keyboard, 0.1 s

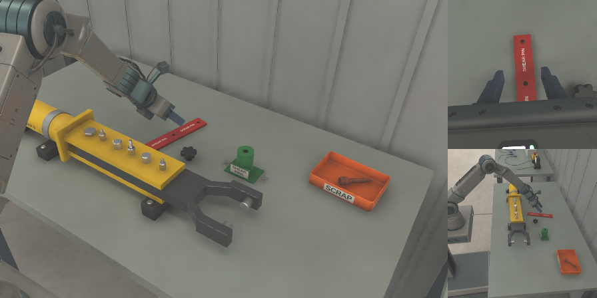R -125 692 1000, 46 77 44, 69 1 -72, 57. Base. Camera 764, 2 63 78, 100 -3 0

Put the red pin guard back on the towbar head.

> d1 f10 x1
